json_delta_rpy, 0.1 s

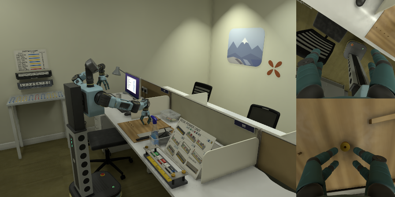R 570 -77 792, 0 0 -100, 92 -38 0, 34, tips 18 -25 131, 19 25 131, -19 25 131, -19 -26 131. L 310 323 1126, 0 1 -100, 34 -94 0, 112, tips 19 66 131, 19 -66 131, -19 -66 131, -19 66 131. Base. Camera -634 -1800 1672, 56 78 -28, 81 -59 -2

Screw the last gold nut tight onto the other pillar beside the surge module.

{"right": {"position": {"x": 0.4, "y": -0.1, "z": -3.0}}}
